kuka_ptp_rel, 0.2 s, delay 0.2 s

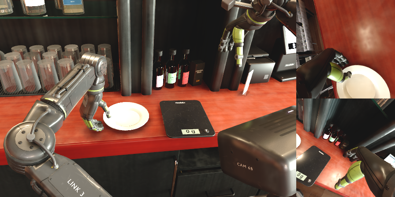R joints 147 18 -98 61 -73 98 -137, 470 -97 1367, 0 0 -100, 100 0 0, 96, tips 15 -12 123, 21 106 124, 4 106 125, -13 107 122, -28 104 102. L joints 132 47 -116 79 112 -104 137, 498 312 1124, 18 -51 -84, 29 -79 54, 26, tips 15 -26 125, 21 -67 125, 4 -67 125, -12 -68 122, -27 -70 109. Torso joints 378. Camera -146 256 1628, 83 -13 -55, -14 -99 3

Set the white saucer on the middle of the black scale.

R: PTP_REL {A1 0.04, A2 -0.07, A3 0.01, A4 0.00, A5 0.01, A6 0.03, A7 0.06}
L: PTP_REL {A1 -0.38, A2 -0.78, A3 0.32, A4 -0.09, A5 0.27, A6 0.26, A7 0.73}
L: GRIP(16.1)
L: SET_thumb({thumb_x -0.1, thumb_y -6.3, thumb_z -0.1})
L: SET_index({index_x 0.0, index_y 5.6, index_z -0.5})
L: SET_middle({middle_x 0.0, middle_y 4.2, middle_z -0.1})
L: SET_ring({ring_x 0.0, ring_y 4.9, ring_z 0.0})
L: SET_little({little_x -0.1, little_y 4.8, little_z 0.0})
